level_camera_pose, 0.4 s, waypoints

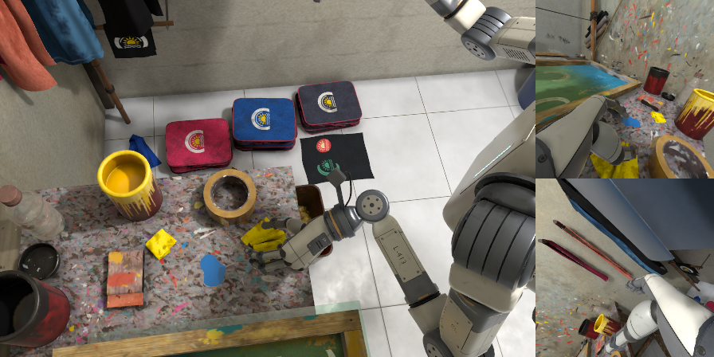R 77 610 667, -58 9 -81, -80 12 58, 96, tips 15 -12 123, 21 106 124, 4 106 125, -13 107 122, -28 104 102. L 29 827 236, -75 61 26, 43 16 89, 50, tips 15 -14 124, 23 -79 125, 6 -79 125, -10 -40 66, -22 -39 59. Camera 1658, 5 91 40, 100 -5 0
R519652417442509419420512558096t500500500i500500500m500500500r500500500l500500500 L507707309425561526543516589050t500500500i500500500m500500500r500500500l500500500

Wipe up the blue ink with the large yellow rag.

L508710308425561525543516589050
